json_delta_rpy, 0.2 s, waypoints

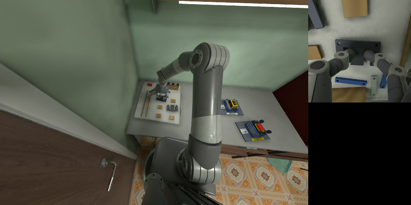R 564 239 41, 0 0 -100, 5 100 0, 17, tips 0 -21 176, 30 124 157, 0 19 178, -30 119 162. Base. Camera 7 173 835, 52 13 -85, 24 -97 0

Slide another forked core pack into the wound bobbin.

{"arm": {"position": {"x": -1.3, "y": -0.2, "z": -1.2}, "rotation": {"roll": 0.1, "pitch": 0.0, "yaw": 0.0}, "grip": 0.12, "thumb": {"thumb_x": 0.0, "thumb_y": -0.5, "thumb_z": 0.2}, "index": {"index_x": 0.0, "index_y": -0.1, "index_z": 0.1}, "middle": {"middle_x": 0.0, "middle_y": 0.3, "middle_z": 0.1}, "ring": {"ring_x": 0.0, "ring_y": 5.5, "ring_z": -5.6}}, "base": {"forward": 0.1, "left": 0.0, "turn_left": 0.0}}
